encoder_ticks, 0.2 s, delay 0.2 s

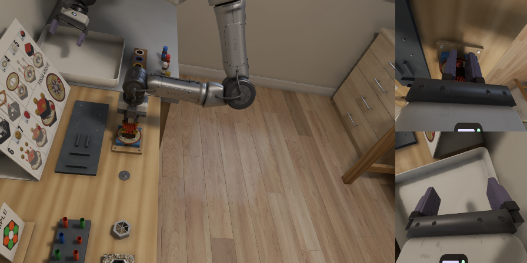R joints -62 -5 12 136 39 -33 124, 145 -257 928, 72 12 -68, 33 -92 19, 94. L joints 8 36 -57 117 26 -90 92, 274 155 852, 0 0 -100, -51 86 0, 20. Torso joints 586. Base. Camera 930 567 1657, -68 -18 -71, -47 85 23
1338,1989,2185,3598,2487,1673,3454,94,2145,2455,1397,3382,2342,1019,3094,20,586,0,0,2048

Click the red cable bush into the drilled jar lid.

1339,1989,2185,3597,2487,1673,3453,94,2146,2457,1400,3395,2345,1007,3097,0,586,0,0,2048
